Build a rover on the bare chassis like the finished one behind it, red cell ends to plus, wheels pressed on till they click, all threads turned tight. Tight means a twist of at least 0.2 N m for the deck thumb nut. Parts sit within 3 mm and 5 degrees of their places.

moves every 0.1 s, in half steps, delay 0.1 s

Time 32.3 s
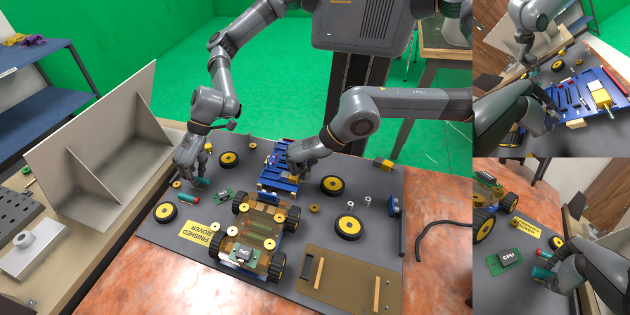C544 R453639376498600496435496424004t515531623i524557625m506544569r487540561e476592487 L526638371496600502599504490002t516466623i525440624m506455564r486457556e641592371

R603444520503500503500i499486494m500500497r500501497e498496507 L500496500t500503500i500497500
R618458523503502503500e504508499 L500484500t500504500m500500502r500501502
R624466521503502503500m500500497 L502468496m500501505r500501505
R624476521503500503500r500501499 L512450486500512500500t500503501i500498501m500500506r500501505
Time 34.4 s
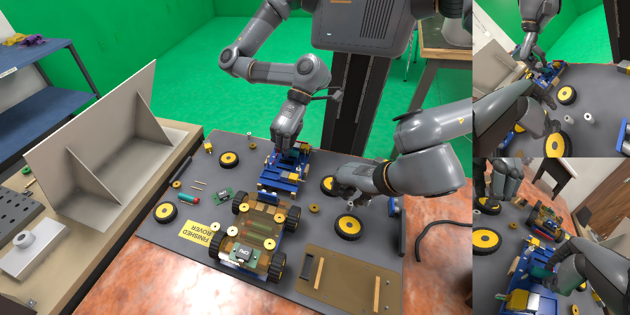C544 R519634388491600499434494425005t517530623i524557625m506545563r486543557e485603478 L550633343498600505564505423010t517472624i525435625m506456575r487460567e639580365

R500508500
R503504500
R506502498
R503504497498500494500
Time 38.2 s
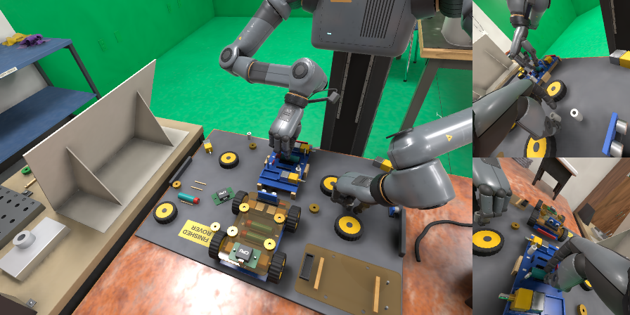C544 R519636388497600496434495425000t516536624i524553625m506544573r487540565e485604481 L553644346499600505563505422013t517474624i525433625m506456575r487460567e640585367

hold
hold
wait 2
L496502495
hold
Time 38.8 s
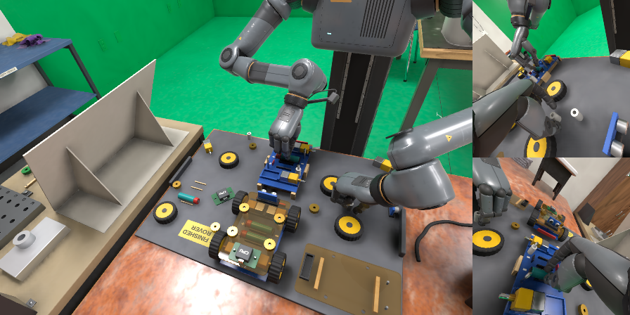C544 R519637388498600495434495425000t515536623i524553625m506544570r487540563e485604482 L553644345499600505563505422013t517474624i525433625m506456575r487460567e639585367

hold
hold
L497504497t500494500i500505500
hold
Lt500494500i500505500
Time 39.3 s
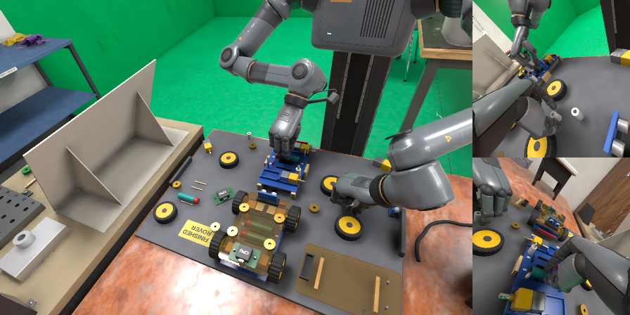C544 R519637388498600495434495425000t515536623i524553625m506544570r487540563e485604482 L552644345499600505563505422010t517472624i525435625m506456575r487460567e639585367

Lt500495500i500505500
Lt500495500i500505500
L499500498t500495500i500505500
Lt500498499i500502499
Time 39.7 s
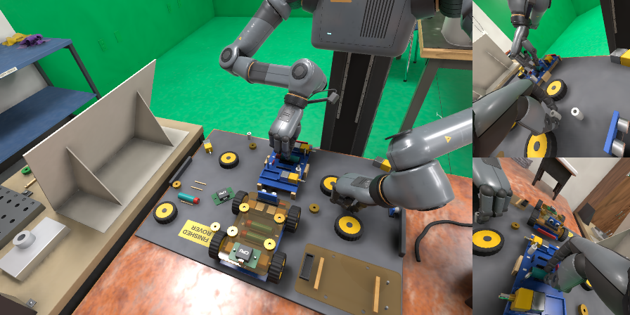C544 R519637388498600495434495425000t515536623i524553625m506544570r487540563e485604482 L552644345499600505563505422001t517466624i525440625m506456575r487460567e639585367

Lt501494498i500506498m500500499r500500499
Lt501489496i499511496m500500497r500500497
Lt502487495i499513495
Lm500500497r500500497
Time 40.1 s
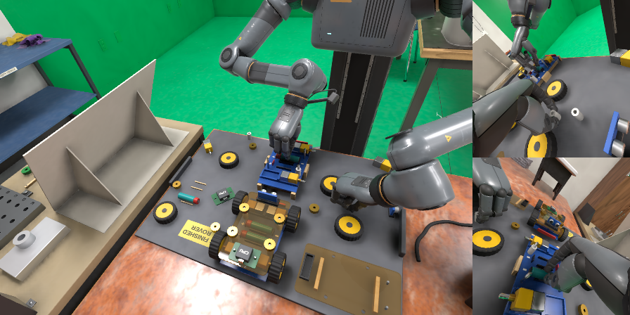C544 R519637388498600495434495425000t515536623i524553625m506544570r487540563e485604482 L553644345499600505563505422000t516465623i525442625m506456573r487460565e639585367

Lt503488496i499513495m500500497r500500497
R498520501t502506499i500495499m500500499r500501499 L499500496m500500497r500500497
R498508501t501502500i500498500m500500499r500501500 L499488496m500500497r500500497
R496488501t500499500i500501500m500500501r500499500 L497472503500498500500
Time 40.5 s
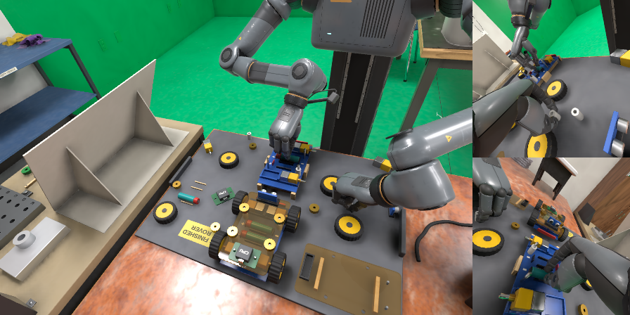C544 R519637388498600495434495425000t516536624i524553625m506544570r487541562e485604482 L553643345499600505563505422000t515464623i524442625m506456569r487460561e639585367

R488456504502504499500m500500501r500499501 L487454526500492500500t504487496m500500497r500499497
R474428513500510500500t499497500i500503500e485480494 L476444553500482500500
R442436534500522500500t500492500i501509500m500500502r500500502e478476520 L463442581500470500500
R405460551500534500500t501487500i501514500m500500503r500500503e477480552 L454448599500460500500t505488496m500500497r500499499
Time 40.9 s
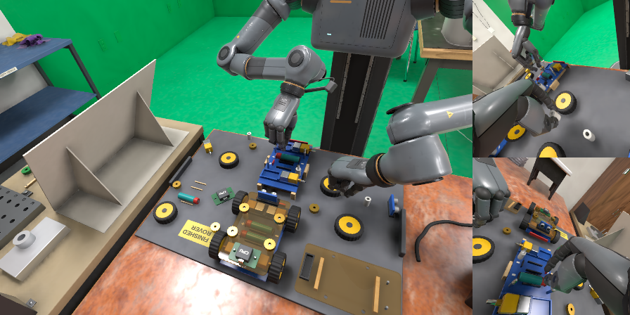C544 R515626389498600496430496429000t515534624i524555625m506544571r487540563e484602481 L549633352498600505570505429000t515464623i524442625m506456566r487459558e643583367

R388484559500542500500t501484500i502518500m500500503e483486565 L447458607500456500500
R385498559501548502500t501487500i501515500m500500502r500500502e488488561 L445464608501454502500
R387506557501550502500e494488556 L452474600501462502500m500499499r500499499
R387512557502552499500m500500501e497490554 L460486588503472500500
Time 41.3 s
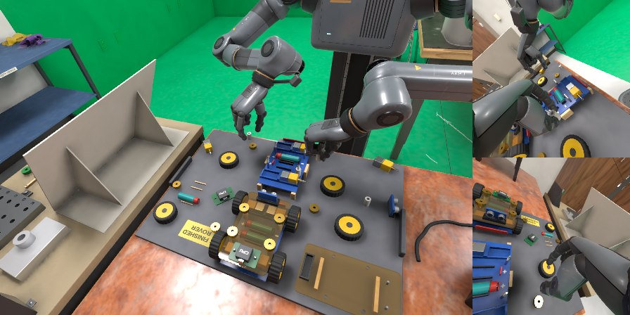C544 R491623402497600497411496455024t516518624i526573625m506544574r487540566e479599493 L537624375497600503589504455000t516464623i524442625m506456564r487458557e648582367

R387518557502548499500e499490550 L474504560503484500500
R387524557501544502500i500501500e499490547 L484516531
R399528550501536502500e501490543 L493512511500498500500
R416530542501526502500e503492536
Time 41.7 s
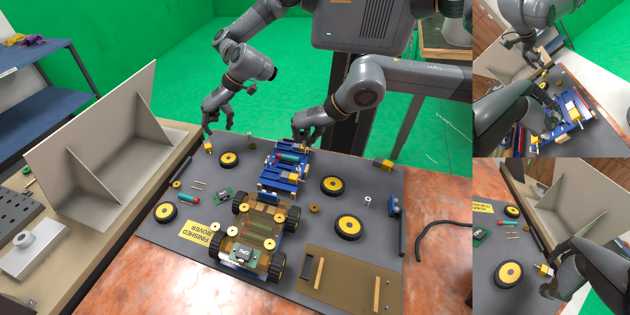C544 R467627414497600499401497488027t517516624i526576625m506544575r487540566e479597505 L532625386497600504593504464000t516464623i524442625m506455563r486457557e644585368

R446530528501514502500e503494526
R473526517
R489514506
hold
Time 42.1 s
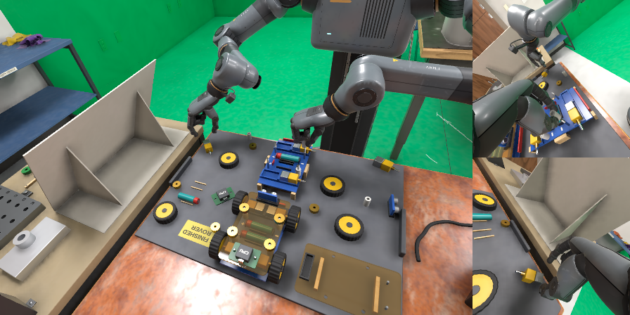C544 R456633420497600500400497497028t517516624i526576625m506544575r487540566e480595511 L532625386497600503593504464000t516464623i524442625m506455563r486457557e644585368

hold
hold
hold
L501500502
L503500503
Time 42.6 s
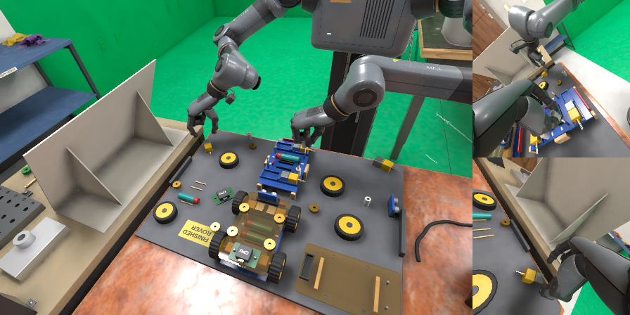C544 R456633420496600500400496497028t517516624i526576625m506544575r487540566e480595511 L532625386497600504593504464000t516464623i524442625m506455563r486457557e644585368

hold
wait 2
L502502499
L502506499
L503508500
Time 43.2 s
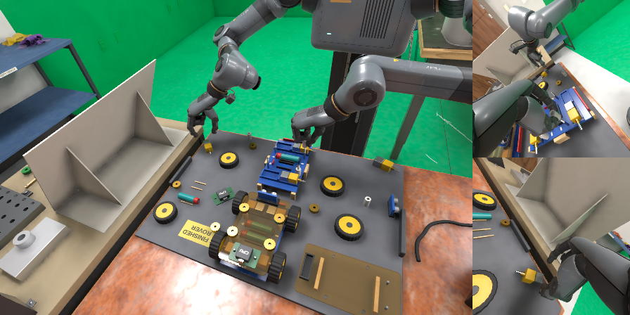C544 R456633420496600500400496496028t517516624i526576625m506544575r487540566e480595511 L532625386497600503593504464000t516464623i524442625m506455563r486457557e644585368

L501510502
L500510500
L500510500
L500506500
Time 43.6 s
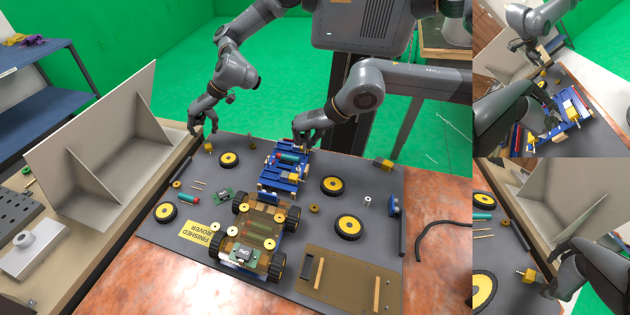C544 R456633420496600500400496497028t517516624i526576625m506544575r487540566e480595511 L532628386497600503593504464000t516464623i524442625m506455563r486457557e645586368

hold
hold
R501512494t500503500i500498500 L500514500
R501526489t500505500i499495500 L500528500
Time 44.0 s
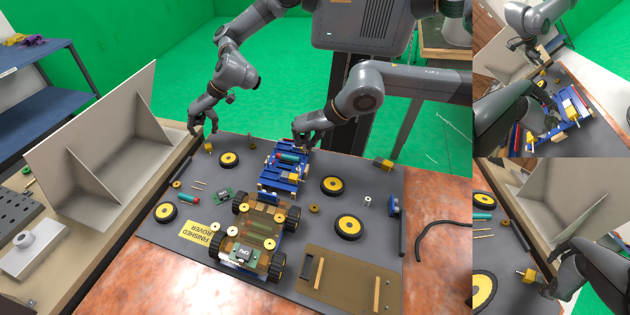C544 R456633420496600500400496497028t517516624i526576625m506544575r487540566e480595511 L532628386497600504593504464000t516464623i524442625m506455563r486457557e645586369

R502540486t500505500 L500538500
R501546489t500505500i499496500 L500536500500502503500
R501540492t500504500i499496500 L501528502t505487497i499513495
R500526497t500504500i499496500 L501516502500500500500
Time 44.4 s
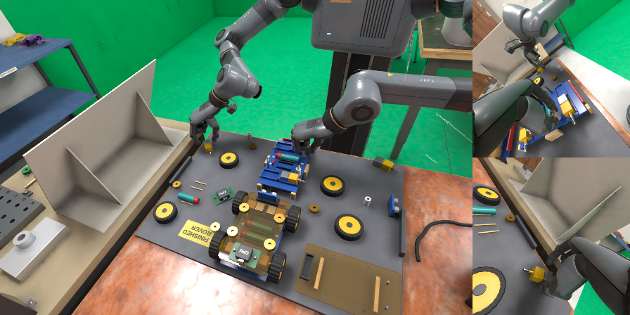C544 R456641417496600500400496497020t517521624i526571625m506544575r487540566e481598509 L532635386496600504593505464000t516465623i524442625m506455563r486457557e645589370

R500512500t500504500i499496500 L500506500
Rt500504500i499495500 L500502500
Rt500504500i500495500
Rt500504500i499495500
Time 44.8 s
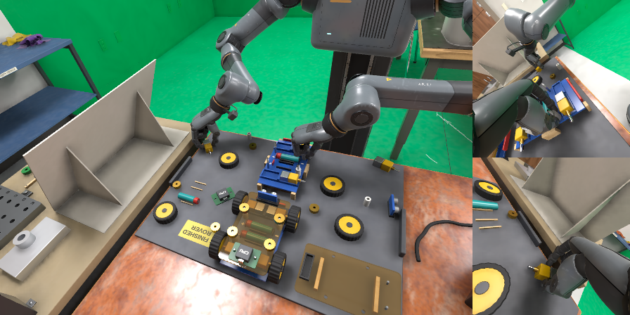C544 R456644417496600500400496497013t517526624i525566625m506544575r487540566e482599509 L532638386496600504593505464000t517465624i524442625m506455563r486457557e645590371

Rt500502500i500499500
Rt501504499i500496499
R500498500500498500500t501509497i499491497m500500497r500501498 Lt503490497i499510497
R503486500499494498500t502515496i499485495r500500497 Lt501497499i500503499
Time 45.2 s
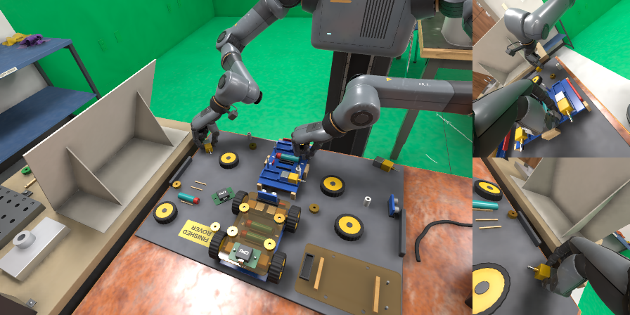C544 R456644417496600500400496497011t517527624i525564625m506544575r487540566e482599509 L533638386496600504593505464000t517465624i524442625m506455563r486457557e645590371

R504472499499486498500m500500497 L500502500t500501500i500499500
R517460496500462500500t502515496i499484495m500500497r500500497e484464531 Lt500501500
R535454492502436499500m500500497r500500497e480446549 Lt500502500i500498500
R547456488500416497500t503515496m500500497e484434557 Lt500502500i500498500
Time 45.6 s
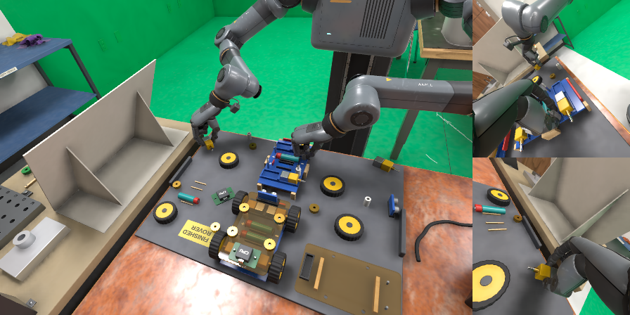C544 R458639416497600499402497482008t516529623i525563625m506544571r487540563e480595512 L532638386496600504593505464002t517466624i525440625m506455563r486457557e645590371

R551462487502404496500m500500497r500500497e487426557 L500498500t500507500i500494500m500500502r500501502
R552470489502402496500e486420547 L502486496500502500500t500511500i501489500m500501506r500501505
R551474487502400496500t504515496m500500497r500501497 L502472486500506500500t500515500i501485500m500502507r500501505
R550478486503398497500 L505462458500520500500i501489500m500501507r500501506
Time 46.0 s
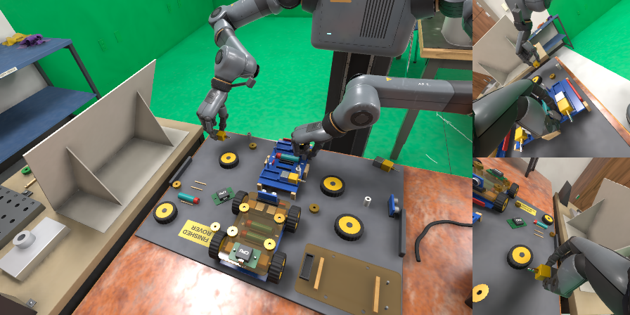C544 R469631414500600500434500425008t515529623i525562625m506544567r487540559e476580523 L533637386497600504593505463011t517472624i525435625m506455565r487458559e645589370

R547478485502398499500m500500497 L509454428499538498500m500500506r500501505
R547480485502400499500i499485494m500501498r500501499 L519448413499554498500r500501504
R547482485504400499500 L532444412500568500500
R547486485503400500500 L557446434500576500500m500500501r500500501
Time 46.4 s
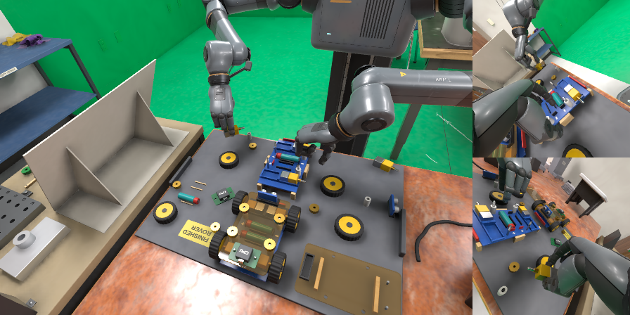C544 R480627411500600503503503400008t515529623i525562625m506544564r487541557e473565523 L535627372498600504580504441027t517483624i526424625m506456574r487460565e642581366

R550486486503398500500 L577450459500580500500r500500501
R551486487504396502500 L592464490499582498500
R554486487504396502500 L601480517499582498500
R554490487503396503500 L600494535499580498500
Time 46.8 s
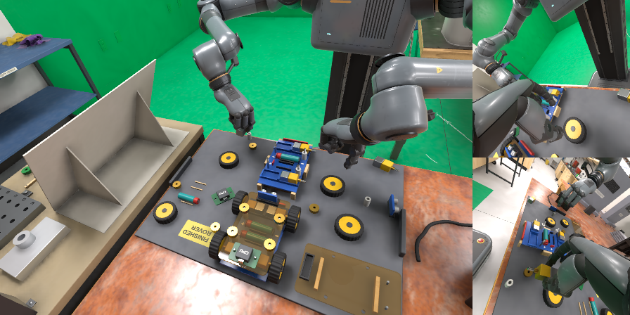C544 R489624409496600504570506429009t515529623i525562625m506545564r487542557e469570510 L550617363499600504535504406027t517484624i526424625m506456574r487460566e639575364

R554492487503398503500 L599506546500578497500e533478499
R556494486501398504500 L598522555499578496500e537464498
R558498486501400504500 L592538557497572497500e538462500
R561502487499400506500 L576556550500556497500e532488505
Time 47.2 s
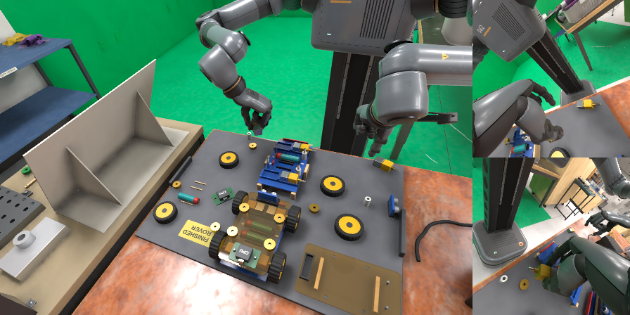C544 R501623406492600500600508497009t515529623i525562625m506545564r487542557e469577489 L571618373501600503477504403027t517484624i526424625m506456574r487460567e647570364

R564508487499402506500 L554566536500540497500
R563520486498414504500e521490414 L531558519500522497500
R554534487500428503500e515472429 L512540508
R532536492498458501500t505516496r500501499e509478457 L503520503
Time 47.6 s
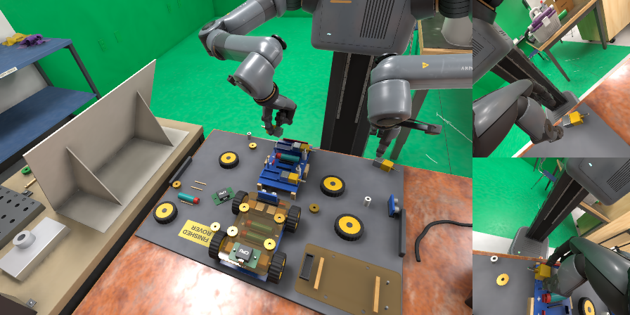C544 R515625403491599492577512563009t515529623i525562625m506545564r487542557e473578469 L583630380503600503448504415027t517484624i526424625m506456574r487460567e652571365

R516530497500486500500e506500485 L501506502500500500500
R506518501500498500500 L500500503
hold
hold
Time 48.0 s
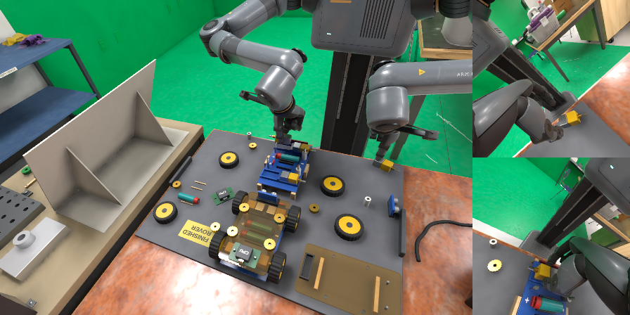C544 R519632401492599491563512576009t517528623i525562625m506545564r486543556e475576463 L584633381503600503448504415027t517484624i526424625m506456574r487460567e652572365

hold
R500508500499504498500 L505512496t500494500i499505500
R499516498499508498500 L511524494500498500500
R499516498 L512538493i499505500
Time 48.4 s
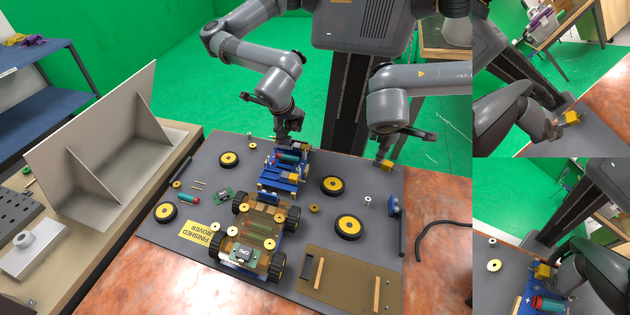C544 R519633401492599490565512575009t517528624i525562625m506545564r486543556e475577464 L584634380503600503448504415024t517482624i526426625m506456574r487460567e652572365

R502512499 L511546491t500495500i499505500
R507506502 L508538494t500495500i499505500
R511502504502502499500 L504526499t500495500i499505500
R504504499514502489500 L501512502t500495500i499505500
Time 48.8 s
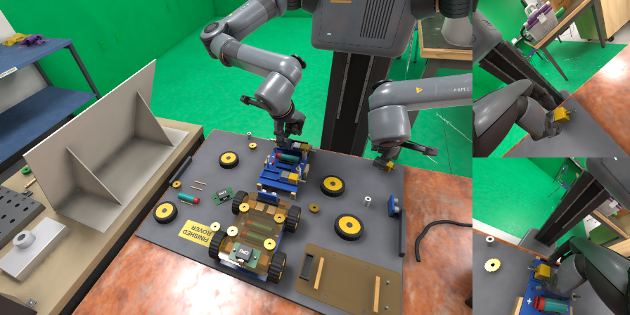C544 R520635401492599491566512574009t517528624i525562625m506545564r486543556e475578464 L586643379503600503448504414015t517475624i525432625m506456574r487460567e653575367

R497508493525500480500 Lt500495500i499505500
R495510494520498484500 L499500498t500494500i499505500
R496510498 Lt501497499i500503499
Lt501491497i499509497m500500498r500500498
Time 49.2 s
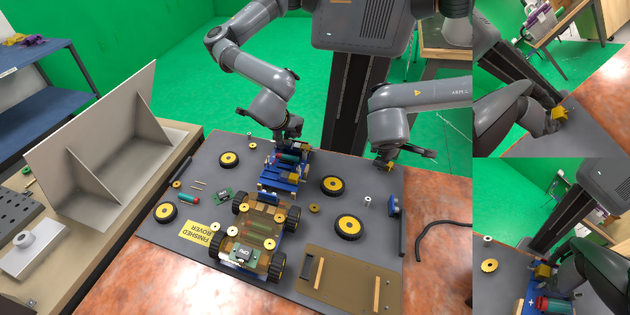C544 R520637401502600503567496575009t517528624i525562624m506545564r486543556e478580460 L586644379503600503448504414009t516472624i525435626m506456574r487460567e653576367

Lt502486495i499515494m500500497r500500497
Lt502484495i499516494
Lm500500497r500500497
Rt502512497i499489497 L500496500i499515495m500500497r500500497
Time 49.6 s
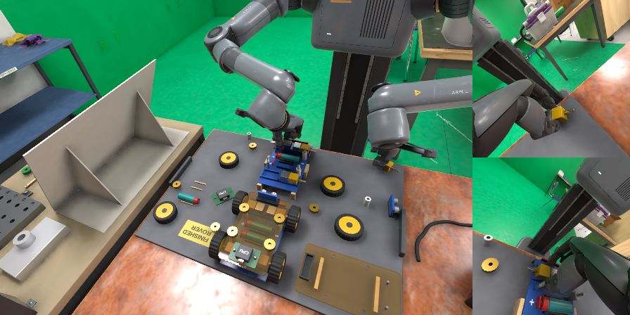C544 R520637401502600503566496575009t517528624i525562624m506545564r486543556e478580460 L586644379503600503448504414007t515471623i525437624m506456572r487460564e653576367

R500502500t501504499i500496499 L501484502t504484496m500500497
Rt500499500i500501500 L497468500500496500500m500500497r500500497
Rt500498500 L482452499498476501500
Rt500498500i500501500 L463442499498456501500m500500497r500500497
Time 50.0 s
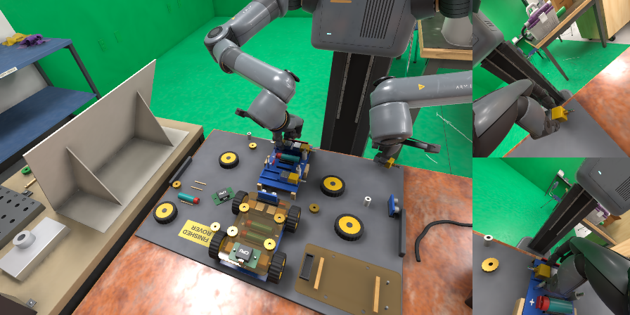C544 R520637401502600503567496575011t516527624i525564625m506545564r486543556e478580460 L586639379503600503451504413007t515470623i525437625m506456568r487460560e653575367

Rt500497500i500502500 L443446497498434501500
R498498501t501494500i501506500m500500502r500499502 L431458494497418500500m500500497r500499498e503484497
R498484501t501494500i501507500m500499505r500499505e492478499 L428470494497410500500e510486500
R497468503500506500500t501495500m500500506r500498508e484462500 L429476495496410501500e515490503
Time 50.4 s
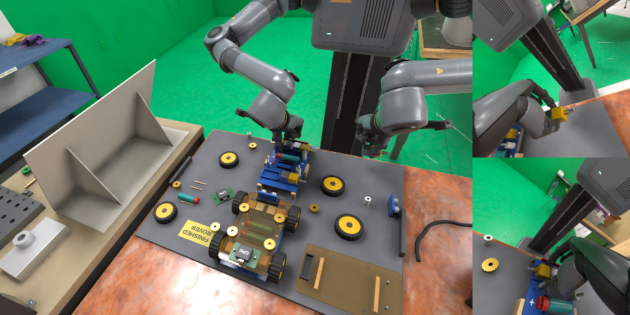C544 R520637401502600503567496575017t516523624i525567625m506545565r487542557e478580460 L573629378502600501501501400007t515470623i525437625m506456565r487459558e654571366

R486448508500526500500t501497500i500502500m500500506r500498507e474460526 L432480495496408501500m500499499r500499499e519490505
R472440520500550500500t501499500m500500506r500499505e464464560 L435482496496408501500
R452454533500574500500r500500503 L436486497497406500500
R440476540500590497500t502500500m500500503 L436488497496406498500
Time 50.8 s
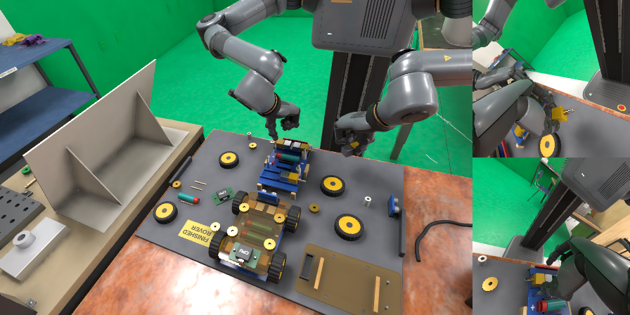C544 R516626403502600502583497555022t516520623i526571625m506544573r487540565e473572466 L559625376503600499564497423008t515470623i525437625m506455564r487458557e657569367

R439490542500596497500t500501500 L436488497496408498500
R440498540500596497500t500502500m500500501 L438490496497408500500
R442506539500596497500 L438492496499408498500
R442514539500596497500 L438494496499406498500
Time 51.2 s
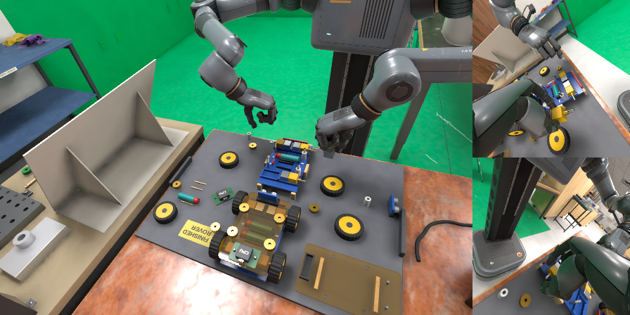C544 R502624412505600500599496486021t517521623i526571625m506544575r487541566e466566494 L545623375507600500598494482008t515470623i525437625m506455564r487458557e656569366

R442522539500586497500 L435496496497406497500
R448528537502570499500 L432496495499406496500
R465530523500542500500 L430498492500408497500
R480530511500520500500 L427504492500406497500t505485496r500499500
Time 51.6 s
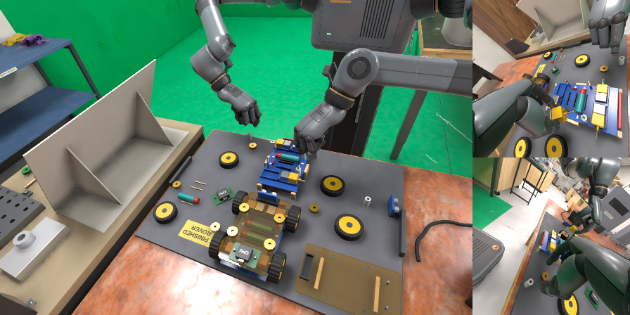C544 R491629420505600499575495434020t517522623i526571625m506544575r487541566e470553516 L531621374508600506586490549008t515470623i525437625m506455564r487458557e641578365

R493518503 L424510492500408497500
L421516494500412497500e369516531
L424526494500424497500
L435536496502442499500
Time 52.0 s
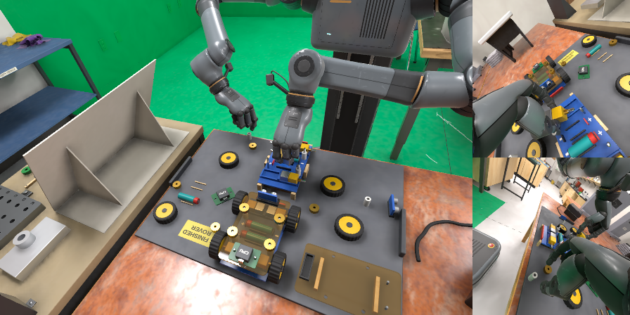C544 R489632421505600498572495430020t517522623i526571625m506544575r487541566e470552518 L515624372504599512538488592008t517471624i525437625m506455564r486457557e614585369

L459540500500468500500
L482532499497488500500
L496518498
hold
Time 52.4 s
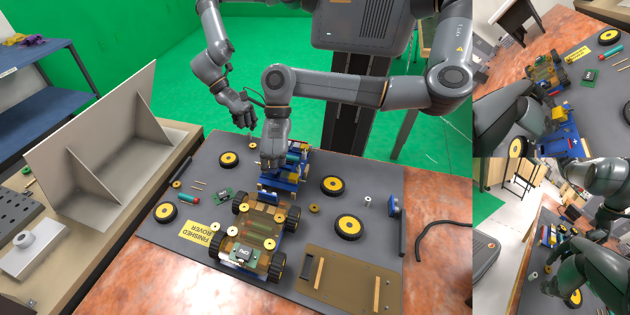C544 R489633421505600498572495431020t517522623i526571625m506544575r487541566e470552518 L507631372503599512517487598008t517471624i525437625m506455564r486457557e601587375

hold
hold
hold
R500500500e502522509
Re505538516
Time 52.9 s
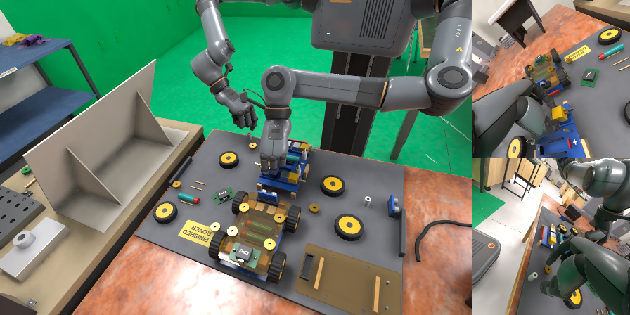C544 R489632421505600498572495431020t517522623i526571625m506544575r487541566e470552518 L507631372502599512518488598008t517471624i525437625m506455564r486457557e601587375

R498500501e507544518
R497498500498500501500e508546517
Re511554517
Re514564514
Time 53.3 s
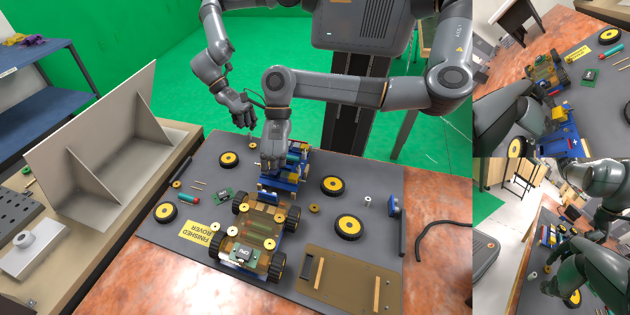C544 R489632421505600498572495431020t517522623i526571625m506544575r487541566e472561521 L507632372502599512518488598008t517471624i525437625m506455564r486457557e601587375

R500500500500502500500e518570513
Re523578510
Re529584505
R498500501e526568500
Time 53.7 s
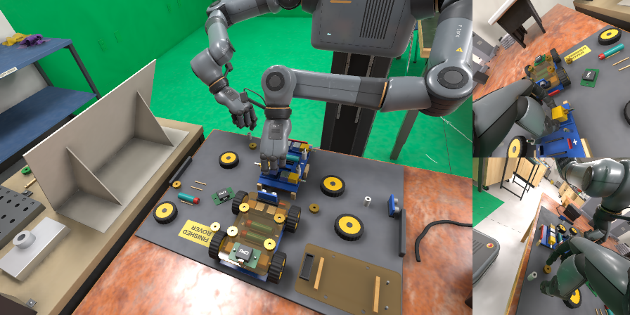C544 R489632421505600497572495430020t517522623i526571625m506544575r487541566e476577524 L507631372502599512518488598008t517471624i525437625m506455564r486457557e601587375

Re514534499
hold
hold
hold
hold
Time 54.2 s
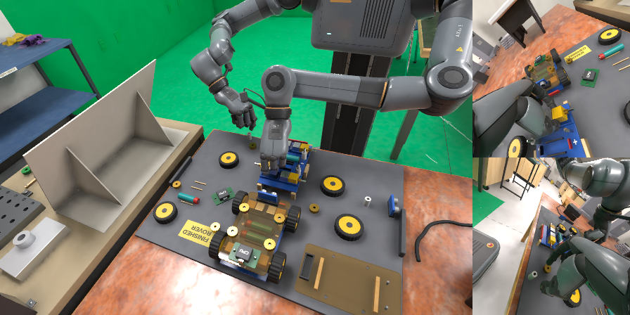C544 R489633421505600498572495431020t517522623i526571625m506544575r487541566e479586524 L507631372502599512518488598008t517471624i525437625m506455564r486457557e601587375

R505512503t500504500i500495500 L500502503500496500500
R511526507 L501506504499492498500
R515540509t500504500i500495500 L501510504
R513546510500498500500t500504500i500495500 L500512503
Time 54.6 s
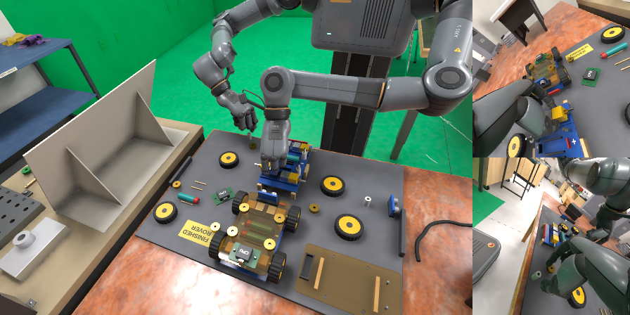C544 R490636422505600498572495431014t517525623i525567625m506544575r487541566e480586525 L507632372503599512514488598008t517471624i525437625m506455564r486457557e600588376

R509540508t500504500i500495500 L500512500
R504526502i500495500 L500508497
R502512499t499504500i499495500 L502504493
Rt499504500i499495500 L505502491498500501500
